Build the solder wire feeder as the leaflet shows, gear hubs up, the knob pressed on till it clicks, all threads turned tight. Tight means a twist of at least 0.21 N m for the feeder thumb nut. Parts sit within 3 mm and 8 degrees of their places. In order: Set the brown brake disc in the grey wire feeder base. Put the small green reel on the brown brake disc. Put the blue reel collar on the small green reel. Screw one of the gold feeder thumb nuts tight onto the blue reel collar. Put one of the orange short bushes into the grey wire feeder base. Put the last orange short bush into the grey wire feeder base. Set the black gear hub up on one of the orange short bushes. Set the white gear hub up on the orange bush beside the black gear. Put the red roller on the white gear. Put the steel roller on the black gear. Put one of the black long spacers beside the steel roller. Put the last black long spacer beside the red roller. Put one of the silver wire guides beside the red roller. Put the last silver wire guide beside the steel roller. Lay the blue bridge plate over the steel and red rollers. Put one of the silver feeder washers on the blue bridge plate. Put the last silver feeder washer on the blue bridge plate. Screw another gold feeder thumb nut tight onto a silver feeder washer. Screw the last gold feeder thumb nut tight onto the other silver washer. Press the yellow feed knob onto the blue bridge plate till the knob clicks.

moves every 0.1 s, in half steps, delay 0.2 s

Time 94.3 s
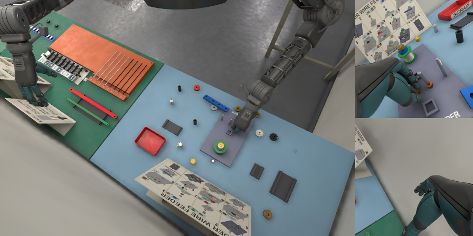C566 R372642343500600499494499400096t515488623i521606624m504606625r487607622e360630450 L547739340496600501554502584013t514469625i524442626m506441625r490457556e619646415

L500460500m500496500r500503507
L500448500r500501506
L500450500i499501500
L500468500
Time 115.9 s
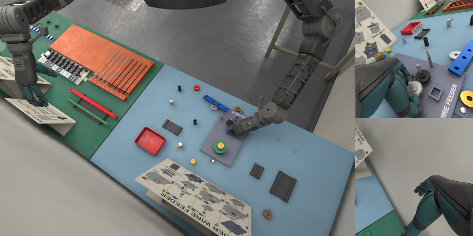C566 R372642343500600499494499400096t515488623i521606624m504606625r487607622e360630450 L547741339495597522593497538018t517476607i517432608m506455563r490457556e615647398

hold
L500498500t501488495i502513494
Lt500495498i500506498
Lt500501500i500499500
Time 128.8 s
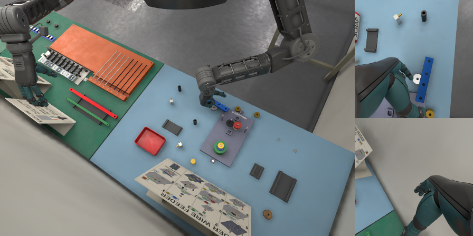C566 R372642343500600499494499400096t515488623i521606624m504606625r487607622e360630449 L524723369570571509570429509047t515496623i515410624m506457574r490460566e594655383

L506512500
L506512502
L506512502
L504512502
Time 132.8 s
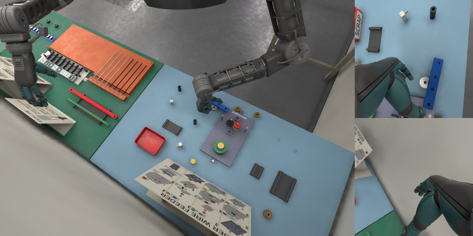C566 R372642343500600499494499400096t515488623i521606624m504606625r487607622e360630449 L522728364566574510574433511047t515496623i515411624m506457574r490460566e593656383

L531512520495486530500
L531516522493486530500
L529518519493486530500
L525520519493488526500
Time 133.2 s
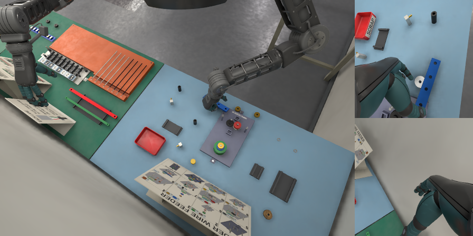C566 R372642343500600499494499400096t515488623i521606624m504606625r487607622e360630450 L527731368549586512584450521047t515496623i515411624m506457574r490460566e606652392

L521518515493490522500
L515516513495492516500
L510508508498496510500
hold
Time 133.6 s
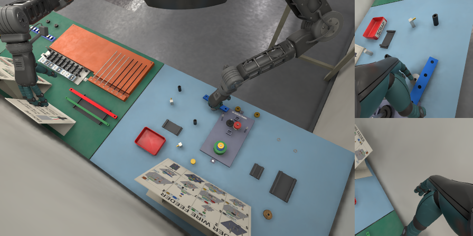C566 R372642343500600499494499400096t515488623i521606624m504606625r487607622e360630450 L531734371534593512588464530047t515496623i515411624m506457574r490460566e615647400

hold
hold
L500502500
L500506502
L498508504
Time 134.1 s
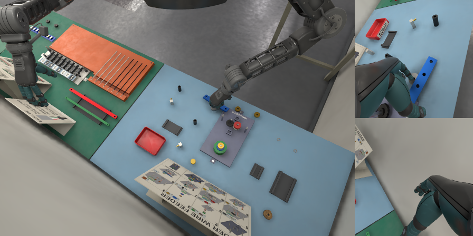C566 R372642343500600499494499400096t515488623i521606624m504606625r487607622e360630449 L531735372532594512589466530047t515496623i515411624m506457574r490460566e616646401

L498510504
L500512500
L502512498
L502498500
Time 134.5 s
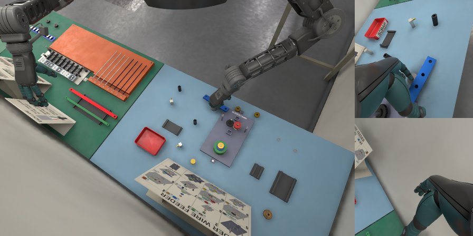C566 R372642343500600499494499400096t515488623i521606624m504606625r487607622e360630449 L531736372532594512589466530047t515496623i515411624m506457574r490460566e615647401

Li500497501
hold
hold
Li500499500
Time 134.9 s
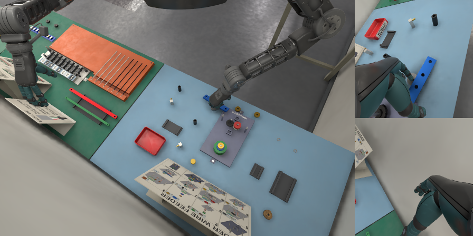C566 R372642343500600499494499400096t515488623i521606624m504606625r487607622e360630450 L531736372532594512589466530047t515496623i515411624m506457574r490460566e615647401

Li500499499
L502502500
L502506500
L500506500
L498506498
L494506496
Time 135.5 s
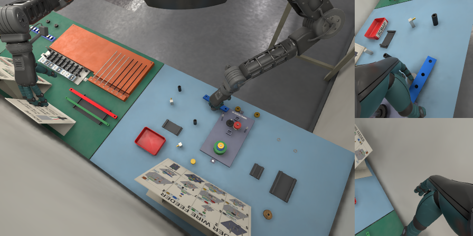C566 R372642343500600499494499400096t515488623i521606624m504606625r487607622e360630449 L530736372532594511589466530046t515496623i515412624m506457574r490460566e615647401

L487504489
L483504485i500495501
L487502487
Li499492500
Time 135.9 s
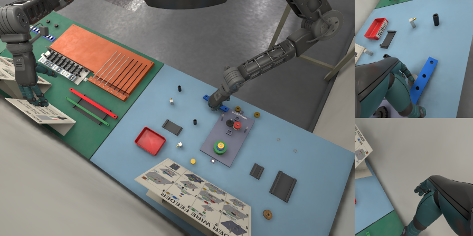C566 R372642343500600499494499400096t515488623i521606624m504606625r487607622e360630449 L528737370532594511589466530044t515496623i515416624m506457574r490460566e613649400

Li499491500
Li499490499
L498504500i499489499
L494504498
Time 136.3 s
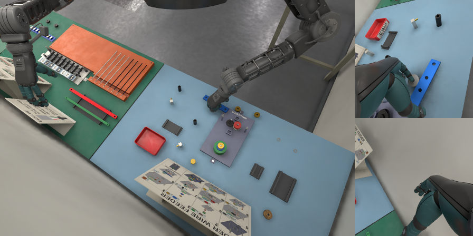C566 R372642343500600499494499400096t515488623i521606624m504606625r487607622e360630449 L528736370532594511589466530045t515496623i515415624m506457574r490460566e613649399

L488506493i500489499
L481506487i500489499
L475506483i500488499
L473504483i500487499
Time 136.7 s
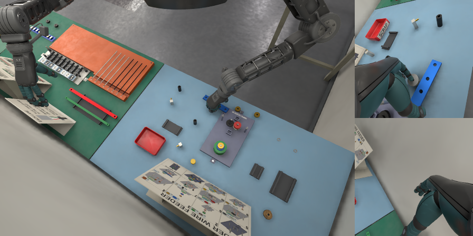C566 R372642343500600499494499400096t515488623i521606624m504606625r487607622e360630449 L526736369532594511589466530045t515496623i515414624m506457574r490460566e611650398

L477504485
L484500491i500487499
L494494496
L498486500
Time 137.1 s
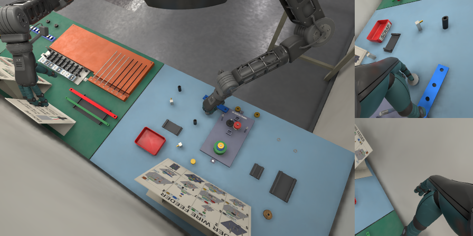C566 R372642343500600499494499400096t515488623i521606624m504606625r487607622e360630450 L522736366532594511589466530047t515496623i515410624m506457574r490460566e608652396

L502476500
L502478500i500506500
L500488500i500509501
Li500508501
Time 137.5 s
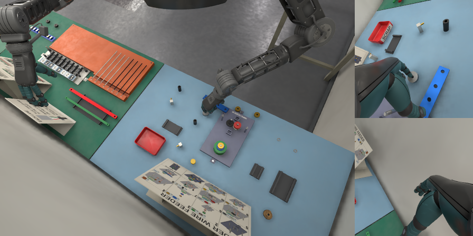C566 R372642343500600499494499400096t515488623i521606624m504606625r487607622e360630450 L522732366532594511589466530051t515496623i515402623m506457574r490460566e609651396

Lt499500500i500504500
Li500502500
L498498500500502502500t501498497i500506493
L488496495506510510500t502491490i501512484
L480496493509520518500t501489484i501511485
